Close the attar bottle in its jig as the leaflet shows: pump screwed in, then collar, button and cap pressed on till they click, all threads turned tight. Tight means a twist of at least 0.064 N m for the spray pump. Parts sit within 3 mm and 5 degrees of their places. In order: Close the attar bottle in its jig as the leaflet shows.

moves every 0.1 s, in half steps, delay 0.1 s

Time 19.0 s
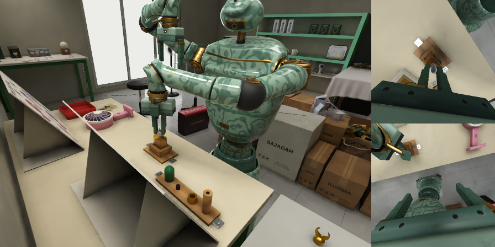C527 R486535456500600500431500572110e456498519 L479591407500600500595500469018e546544382

L501502502501606497500
L501502502501606497500
L501502502502606499500
L501502502500606500500
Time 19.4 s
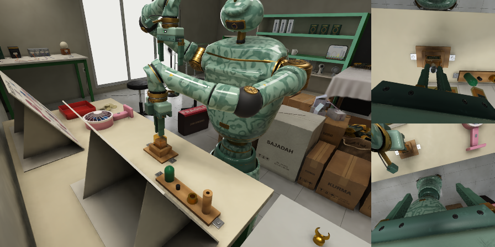C527 R486535456500600500431500572110e456498518 L479591407500600500545500411018e546550383

L501502502500606500500
L502502503499608498500
L501502502501606497500
L501502502501598497500e497512507
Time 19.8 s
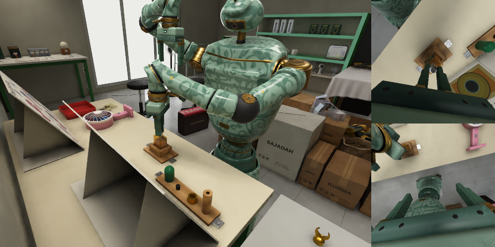C527 R486535456500600500431500572110e456498518 L479591407499600499478499403018e545556385

L501502502500564500500
L501502502500524500500
hold
hold
